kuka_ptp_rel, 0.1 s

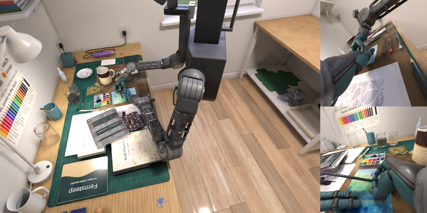R joints 23 23 -29 83 71 -53 8, 564 -57 759, -24 67 -70, 94 33 -1, 0, tips 16 36 106, 20 52 108, 6 45 63, -10 43 56. L joints 8 29 -48 115 15 -46 14, 424 -3 727, 18 -17 -97, -71 66 -25, 21, tips 55 -104 75, 24 -133 108, 5 -146 109, -16 -135 107. Torso joints 368. Base. Camera 23 804 1678, 18 -64 -75, -98 -22 -5

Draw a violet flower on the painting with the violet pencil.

R: PTP_REL {A1 0.34, A2 -0.33, A3 -0.17, A4 -0.32, A5 -0.22, A6 0.02, A7 0.16}
L: GRIP(6.0)
